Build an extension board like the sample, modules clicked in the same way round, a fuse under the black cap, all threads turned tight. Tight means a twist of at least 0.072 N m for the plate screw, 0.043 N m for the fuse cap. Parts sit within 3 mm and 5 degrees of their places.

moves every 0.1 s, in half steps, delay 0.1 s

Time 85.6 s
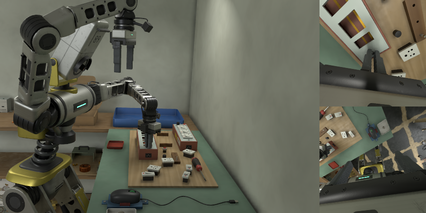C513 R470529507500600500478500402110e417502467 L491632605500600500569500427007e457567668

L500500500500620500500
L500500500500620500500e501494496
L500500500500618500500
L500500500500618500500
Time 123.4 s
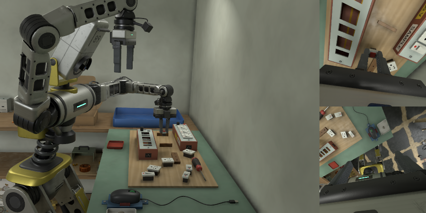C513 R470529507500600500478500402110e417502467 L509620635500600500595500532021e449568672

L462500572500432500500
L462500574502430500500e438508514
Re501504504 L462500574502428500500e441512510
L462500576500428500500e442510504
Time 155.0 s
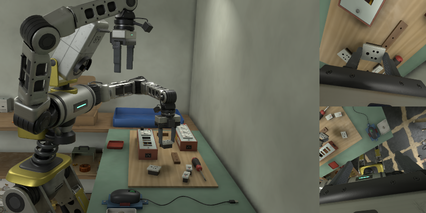C513 R470529507500600500478500402110e417502468 L512620594501600500587500549053e474564656

L472500555500412502500
L472500555502412500500
L472500555502412500500
L472500555500412500500
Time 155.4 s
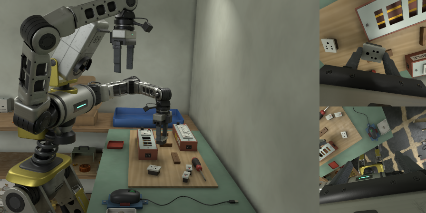C513 R470529507500600500478500402110e417502468 L506620607500600500539500592053e463566665

L472502557500412500500
L472502557500412500500
L472500555500410502500
L472498555500410502500
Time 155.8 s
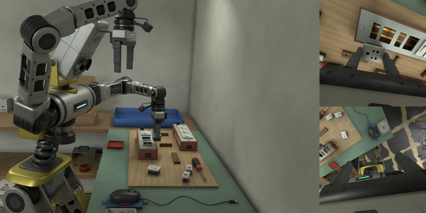C513 R470529507500600500478500402110e417502468 L500620619501600500473500596053e450568672

L472500555502412500500
L472500555502412500500
L472500555500412500500
Re500498500 L472500555500414500500e441512508
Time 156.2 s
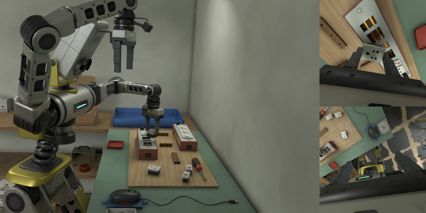C513 R470529507500600500478500402110e417502468 L494620632500600500419500558053e437569676

L472500553500416500500
L479506543500432500500
L483512531500450502500
L492524517500472502500
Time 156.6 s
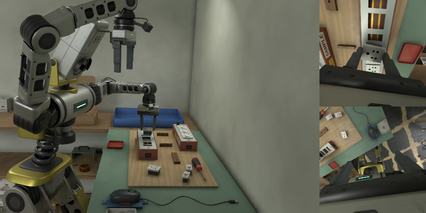C513 R470529507500600500478500402110e417502467 L488621643500600500400500502053e425571677

L496532507502490500500
L500522502
L500506500500500500500
hold
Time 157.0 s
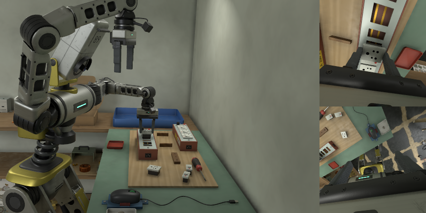C513 R470529507500600500478500402110e417502467 L487626645500600500401500489053e422571677

hold
L500502498
L501506496
L501508496
L500506500
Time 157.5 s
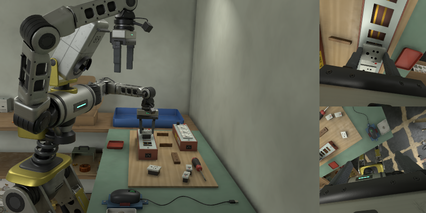C513 R470529507500600500478500402110e417502467 L487626645500600500401500489053e423571677

L500506500
L500506500
L500504500
hold
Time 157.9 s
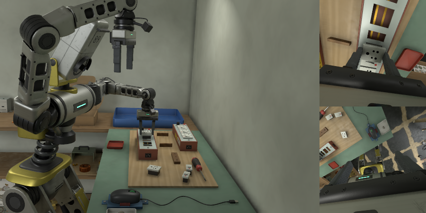C513 R470529507500600500478500402110e417502467 L487628645500600500401500489053e423571677

hold
L500510500
L500522500
L500528500
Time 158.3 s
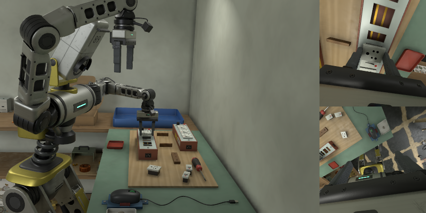C513 R470529507500600500478500402110e417502467 L487629645500600500401500489053e423571677

L500528500
L500526500
L500534500e502508498
L500538500
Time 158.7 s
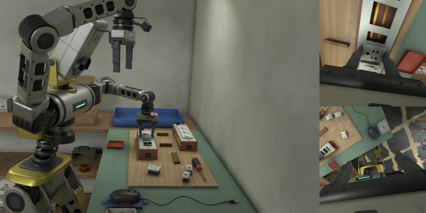C513 R469529506500600500478500402110e417502467 L487632645500600500401500489053e423570677

hold
L500540500
L500538500
L500526500
L500514500
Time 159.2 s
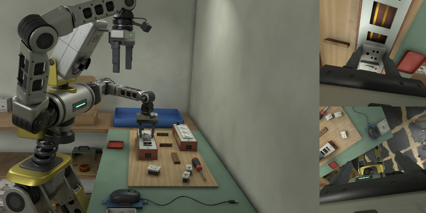C513 R469529506500600500478500402110e417502467 L487632645500600501401500489053e423572677

L500504500
L500496500
L500494500
hold
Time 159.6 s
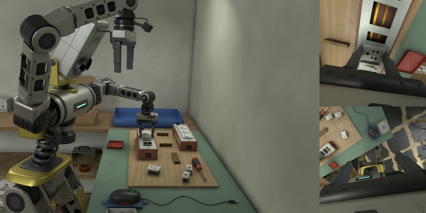C513 R470529507500600500478500402110e417502467 L487632645500600500401500489053e423572677

hold
hold
L502500500
L500504500500500500511
L500504500
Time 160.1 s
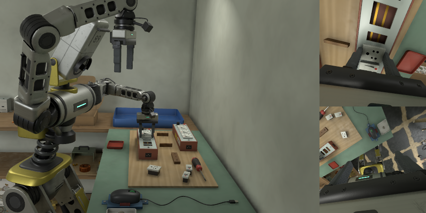C513 R470529507500600500478500402110e417502467 L487632645500600500401500489054e423572677

hold
hold
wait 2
L500478500
L500456498500502500500
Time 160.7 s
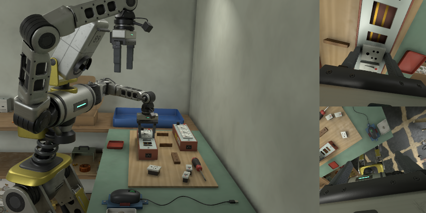C513 R470529507500600500478500402110e417502467 L487632645500600500401500489064e423571677

L506450489500508498500
L517454477500514500500
L532472456500530500500
L547494434500544500500
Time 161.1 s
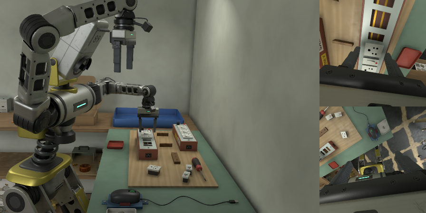C513 R470529507500600500478500402110e417502467 L488622642500600500400500494064e426571677

L556504420500554500500
L561504413500558500500
L564504411500560500500
L564504409500560500503
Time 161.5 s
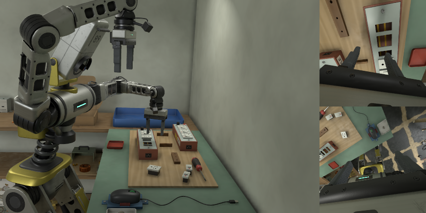C513 R470529507500600500478500402110e417502467 L500621626500600500405500532064e446568673

L564504409498560500500e600484443
L564504411498560500500
L564502411500560498500
L562504409500560498500
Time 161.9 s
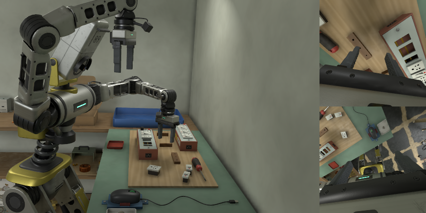C513 R470529507500600500478500402110e417502467 L514622606499600500430500571067e468565661

L564504409498560500500
L564504411498560500500
L561504413500558498500
L558506418500556498500
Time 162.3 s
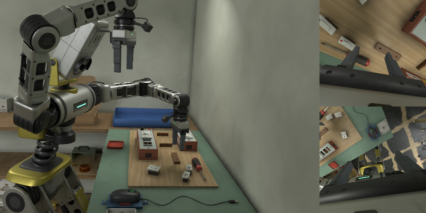C513 R470529507500600500478500402110e417502467 L527623586499600500469500595067e484565643

L547520432498546498500
L535536452498532500500
L519544475500518500500
L508544491
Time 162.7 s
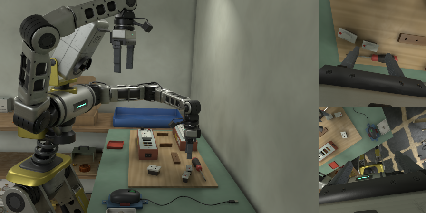C513 R470529507500600500478500402110e417502467 L537628570499600500503500600067e492567626

L502528500
L500510502
hold
hold
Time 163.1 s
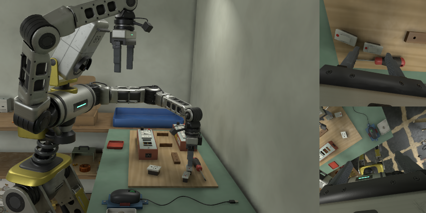C513 R470529507500600500478500402110e417502467 L538634569499600500506500600067e493570624

L502514502
L500526502
L500534502
L500530500
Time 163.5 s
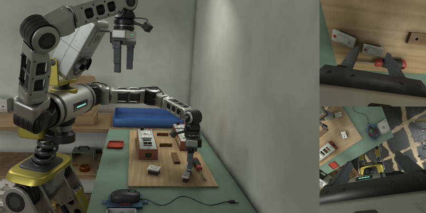C513 R470529507500600500478500402110e417502467 L538637570500600500506500600067e493571624

L500518500
hold
hold
L500500500500500500460
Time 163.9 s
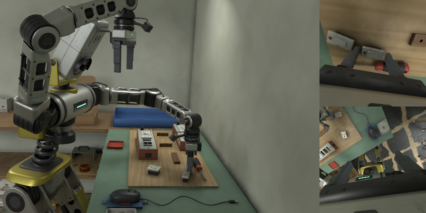C513 R470529507500600500478500402110e417502467 L538641570500600500506500600067e493573624

L500500500500500500460
L500500500500500500460
L500500500500500500490
L500500500500500500490
L500500500500500500490
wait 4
L500480500
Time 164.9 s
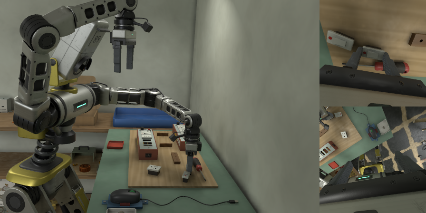C513 R470529507500600500478500402110e417502467 L538641570500600500506500600053e493573624

L500458500
L498430502e498462510
L494414507500504500500e495454513
L483424523500514500500
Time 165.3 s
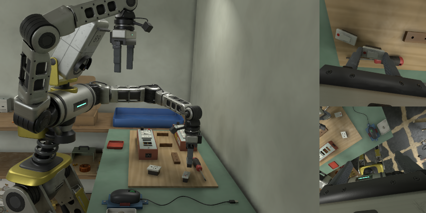C513 R470529507500600500478500402110e417501467 L538629570500600500506500600053e493569625

L467450542500526500500
L453474560500538500500
L442492574500546502500
L436500581500550502500
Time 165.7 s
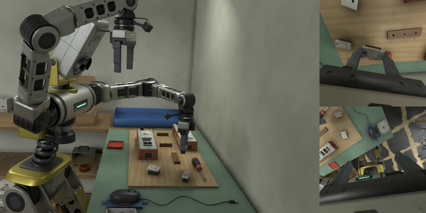C513 R470529507500600500478500402110e417502467 L530620580501600500529500596053e488563636

L434502582500552502500
L433500584500552500500
L433500584500552500500
L433500584502552502500
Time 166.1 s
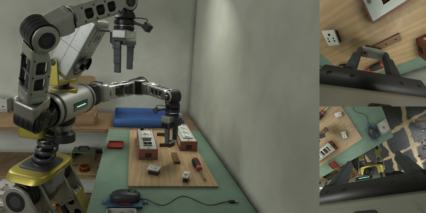C513 R470529507500600500478500402110e417502467 L516620599501600500563500578053e475565655

L433502584502552502500
L436500583500552502500
L436500583500552500500
L436500583500552500500
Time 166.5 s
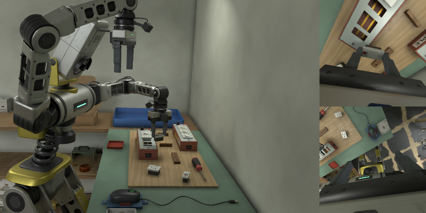C513 R470529507500600500478500402110e417502467 L502620617500600500588500547053e455567669

L437502577502550502500
L450506563502540502500
L466514546500528500500e439512508
L481524525500516500500e463512502
